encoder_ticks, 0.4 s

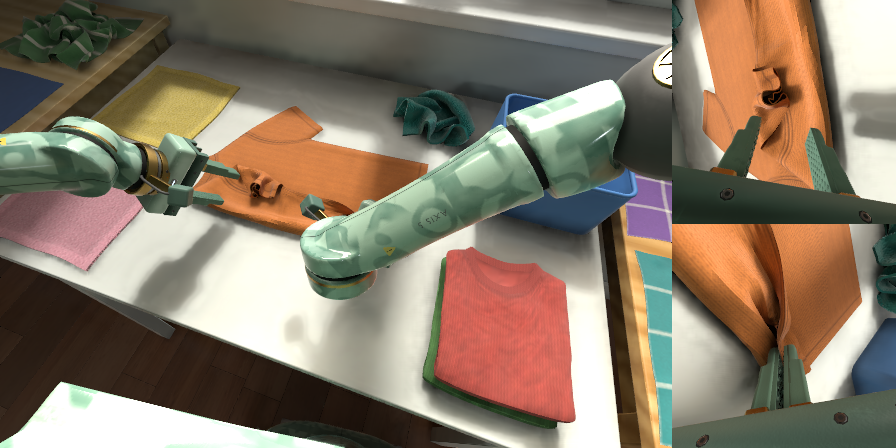R joints 106 -7 -126 105 -160 104 20, 476 -3 30, 63 -22 -74, 71 -24 67, 3. L joints 87 77 -100 122 68 -36 -61, 499 277 61, 51 -39 -77, -61 47 -64, 45. Torso joints 221. Base. Head 12 57. Camera 187 14 501, 53 11 -84, 20 -98 0
3259,1970,613,3246,232,3231,2280,3,3039,2930,907,3441,2819,1635,1357,45,221,0,0,2048,2179,2701

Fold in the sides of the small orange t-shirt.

3259,1970,613,3246,232,3230,2280,1,3031,2877,895,3361,2881,1695,1228,45,221,0,0,2048,2180,2701
